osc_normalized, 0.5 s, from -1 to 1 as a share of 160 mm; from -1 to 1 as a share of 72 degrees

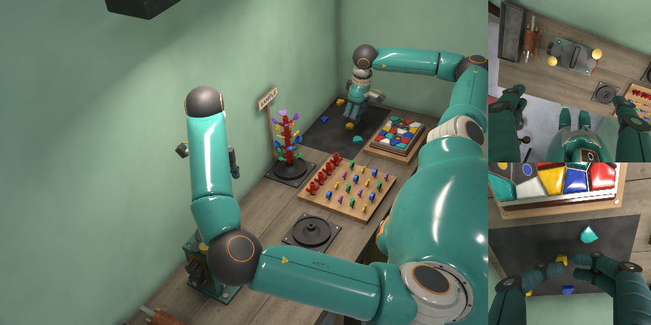R 344 -593 59, 11 -6 -99, 30 95 -2, 9, tips 0 -14 129, 12 12 131, -12 12 130. L 501 79 308, 0 0 -100, 0 -100 0, 126, tips 0 75 145, 12 -74 147, -12 -74 147. Base. Camera 78 821 1080, 34 -70 -63, -93 -34 -13

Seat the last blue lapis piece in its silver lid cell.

[0.617, -0.282, -0.125, -0.076, -0.064, 0.177, 0.95, 0.000, 0.013, -0.009, 0.000, -0.022, -0.009, 0.000, -0.019, -0.008, 0.000, 0.000, 0.000, 0.000, 0.000, 0.000, -1.00, 0.000, 0.000, 0.000, 0.000, 0.000, 0.000, 0.000, 0.000, 0.000, 0.000, 0.000, 0.000]
